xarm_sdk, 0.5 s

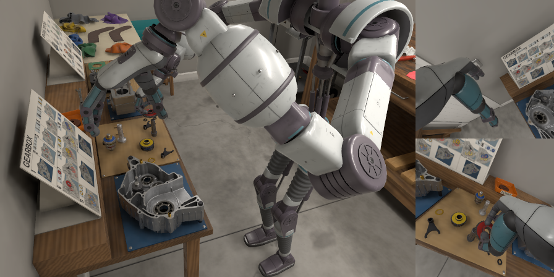R 583 -332 110, -2 18 -98, 100 1 -2, 11, tips 24 36 134, 26 78 136, 9 56 79. L 730 302 521, 0 0 -100, -100 0 0, 119, tips 22 14 152, 30 -130 154, 6 -130 154. Base. Camera 773 870 895, -29 -74 -61, -94 35 3
right.set_servo_cartesian([583.4, -331.8, 110.2, -178.9, -10.3, 90.1])
right.set_gripper_position(76)
right.move_thumb(24.2, 36.0, 134.3)
right.move_index(26.0, 78.3, 136.0)
right.move_middle(8.8, 55.8, 78.8)
left.set_servo_cartesian([729.7, 302.0, 520.7, 179.8, -0.2, -90.0])
left.set_gripper_position(850)
left.move_thumb(21.5, 13.6, 151.9)
left.move_index(29.9, -129.6, 153.6)
left.move_middle(5.8, -130.1, 154.5)
base.move(0.0, 0.0, 0.0)

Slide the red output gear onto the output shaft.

right.set_servo_cartesian([581.2, -318.9, 109.0, -177.7, -9.5, 89.9])
right.set_gripper_position(0)
right.move_thumb(26.2, 54.0, 125.8)
right.move_index(29.2, 61.3, 126.8)
right.move_middle(8.8, 55.9, 78.8)
left.set_servo_cartesian([729.5, 302.2, 520.7, 179.8, -0.2, -90.0])
base.move(0.1, -0.1, 0.0)
